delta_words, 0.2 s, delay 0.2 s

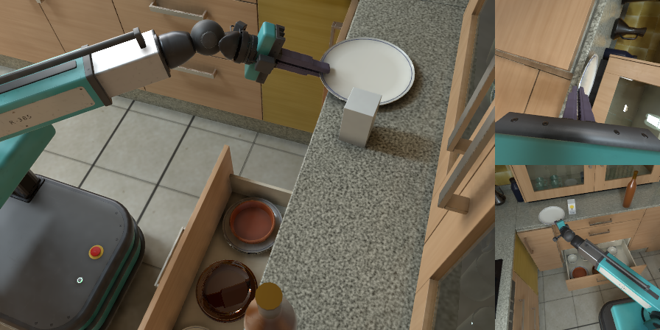R 126 755 724, 93 37 -4, 38 -92 7, 4. Camera 1457, -5 84 53, 100 6 0

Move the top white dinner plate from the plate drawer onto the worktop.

R right 0 open 22
